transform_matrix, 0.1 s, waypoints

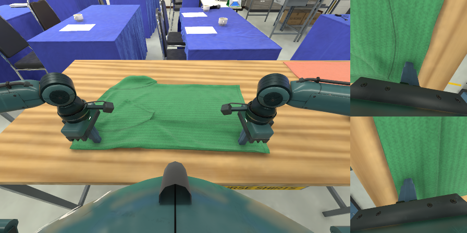R 364 -226 817, -1 -2 -100, 100 1 -1, 0. L 371 267 816, 0 -1 -100, -100 0 0, 0. Base. Head 0 48. Camera 108 0 1224, 67 0 -74, 0 -100 0
right matrix: -0.008 1.000 -0.012 0.364 1.000 0.008 -0.019 -0.226 -0.019 -0.012 -1.000 0.817; gripper: 0.000
left matrix: -0.003 -1.000 0.000 0.371 -1.000 0.003 -0.008 0.267 0.008 0.000 -1.000 0.816; gripper: 0.000
base: 0.000 0.000 0.000
head: 0.000 0.839

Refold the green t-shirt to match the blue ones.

right matrix: -0.009 1.000 -0.016 0.344 1.000 0.009 -0.021 -0.227 -0.021 -0.017 -1.000 0.817
left matrix: 0.003 -1.000 -0.006 0.351 -1.000 -0.003 -0.006 0.267 0.006 0.006 -1.000 0.816
head: 0.000 0.831
